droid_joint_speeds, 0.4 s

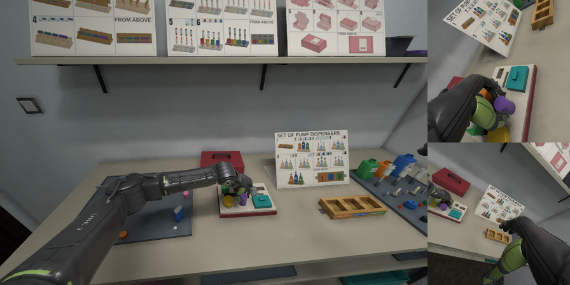R joints 120 72 -58 113 -81 115 -137, 333 -336 463, -1 0 -100, 100 0 -1, 96, tips 15 -12 123, 21 106 124, 4 106 125, -13 107 122, -28 104 102. L joints 73 18 -83 85 52 -57 38, 554 -42 82, 1 -4 -100, -82 57 -3, 41, tips 15 -19 124, 24 -75 125, 6 -75 125, -10 -40 64, -21 -39 58. Torso joints 462. Base. Head 10 30. Camera 112 13 605, 85 15 -51, 17 -99 0

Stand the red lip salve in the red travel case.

[0.00, 0.00, 0.00, 0.00, 0.00, 0.00, 0.00, 0.00, 0.000, 0.000, 0.000, 0.000, 0.000, 0.000, 0.000, 0.000, 0.000, 0.000, 0.000, 0.000, 0.000, 0.000, 0.000, 0.06, 0.02, 0.04, 0.05, 0.06, -0.07, -0.01, 0.57, 0.000, 0.000, 0.000, 0.000, 0.000, 0.000, 0.000, 0.000, 0.000, 0.000, 0.000, 0.004, 0.000, 0.000, 0.000, 0.000, 0.000, 0.000, 0.000, 0.00, 0.00]
